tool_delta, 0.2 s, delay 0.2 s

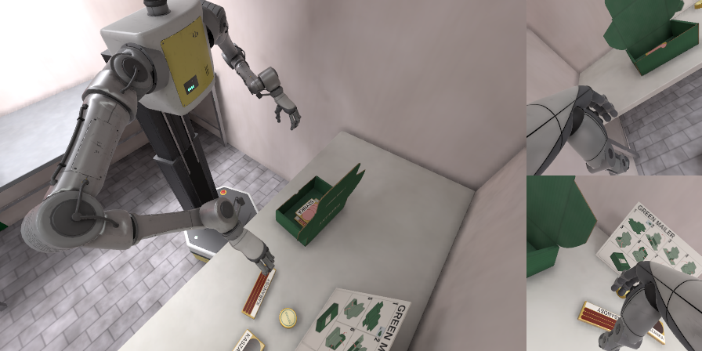R -56 787 298, 1 100 -1, 81 -2 -59, 75, tips 11 6 134, 25 97 136, 6 97 135, -12 97 131. L 76 761 962, 0 100 0, -80 0 60, 69, tips 12 -8 134, 25 -93 135, 7 -94 136, -11 -94 131. Base. Camera 1723, -4 77 64, 100 5 0

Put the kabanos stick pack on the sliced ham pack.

R446540548500500481501t500500500i500500500m500500500r500500500 L500500500500500500501t500501500i500501500m500500500r500500500
